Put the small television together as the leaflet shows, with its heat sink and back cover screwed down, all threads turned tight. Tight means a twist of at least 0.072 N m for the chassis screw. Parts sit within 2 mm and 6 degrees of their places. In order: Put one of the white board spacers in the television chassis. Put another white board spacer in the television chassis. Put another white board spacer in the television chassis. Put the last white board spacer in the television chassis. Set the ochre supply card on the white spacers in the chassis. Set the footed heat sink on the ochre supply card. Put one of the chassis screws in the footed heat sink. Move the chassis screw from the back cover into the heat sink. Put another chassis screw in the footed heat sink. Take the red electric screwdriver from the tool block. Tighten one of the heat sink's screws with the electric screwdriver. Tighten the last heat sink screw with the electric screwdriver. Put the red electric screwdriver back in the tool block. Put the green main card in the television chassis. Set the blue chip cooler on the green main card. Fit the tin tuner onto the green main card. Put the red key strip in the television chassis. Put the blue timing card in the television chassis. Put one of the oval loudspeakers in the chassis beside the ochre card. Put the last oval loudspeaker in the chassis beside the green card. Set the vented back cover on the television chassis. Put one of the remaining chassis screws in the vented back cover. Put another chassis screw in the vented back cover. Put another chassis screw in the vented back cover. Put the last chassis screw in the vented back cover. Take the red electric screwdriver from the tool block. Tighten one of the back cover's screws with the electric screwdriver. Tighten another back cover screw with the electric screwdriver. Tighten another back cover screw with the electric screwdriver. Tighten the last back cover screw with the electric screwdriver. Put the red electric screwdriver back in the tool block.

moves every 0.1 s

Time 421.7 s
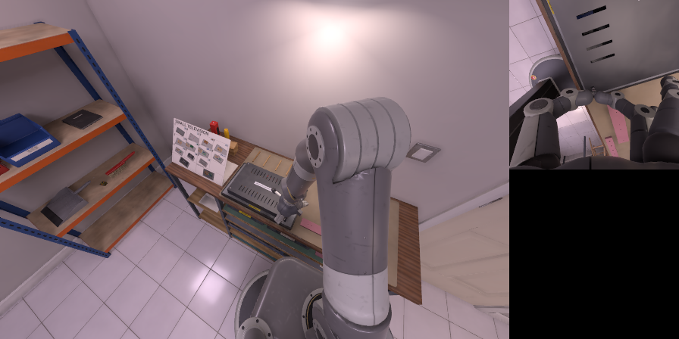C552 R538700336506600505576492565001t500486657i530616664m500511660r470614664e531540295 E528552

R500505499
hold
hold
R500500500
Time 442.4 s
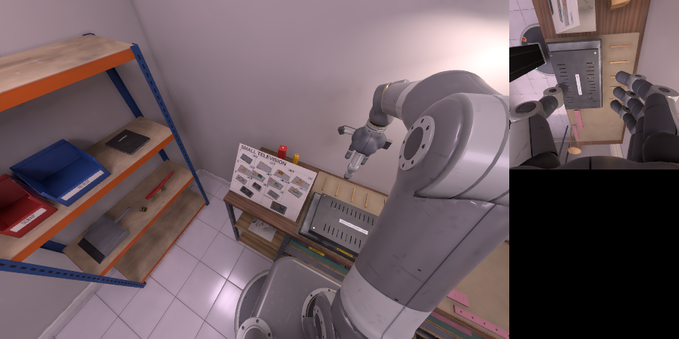C552 R596631363505600497557499582079t500442676i530545678m500545678r470544678e552530280 E528552

R459500547500493499500t500510500m500497500e486514529
R455500544500493499500t500511500r500498500e483514526
R450501539501493499500t500506499i500495499m500495499r500495499
R449504536501494499500t500502500i500499500m500499500r500499500
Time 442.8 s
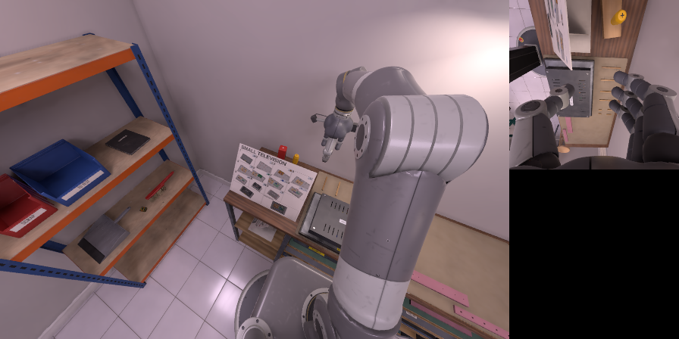C552 R577632382507600497548499588065t500453676i530541678m500542678r470541678e546537292 E528552

R450509535501494499500t500505499i500498500m500497500r500498500
R453516537500494499500t500502500i500502500m500501500r500502500
R456522539500494499500
R461526538501495499500
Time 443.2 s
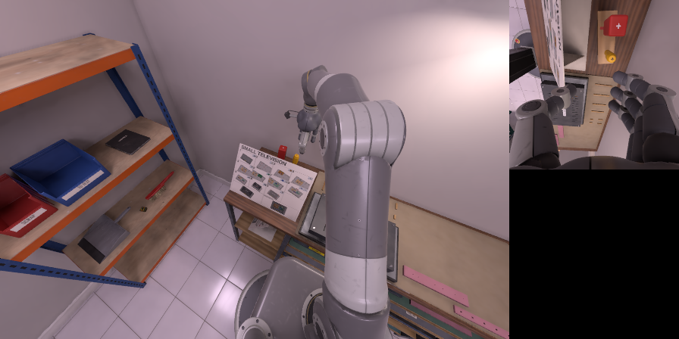C552 R555638399509600497540499592062t500456676i530541678m500541678r470541678e538547305 E528552

R467528536501495500500i500501500
R473527532501496500500
R478526528501497500500
R483521522501498500500
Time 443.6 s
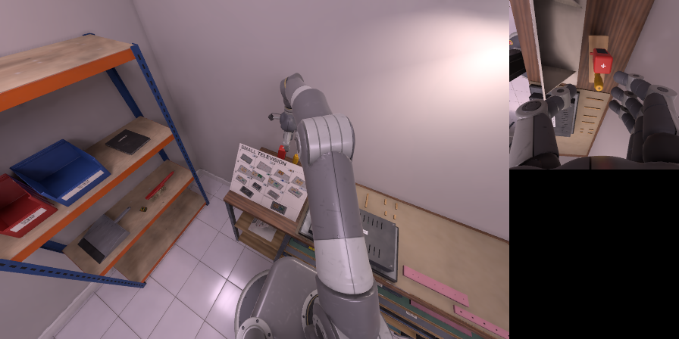C552 R542650414510599498534498594062t500456676i530542678m500541678r470542678e534562318 E528552

R487516517501498500500
R492510512
R497505505
hold
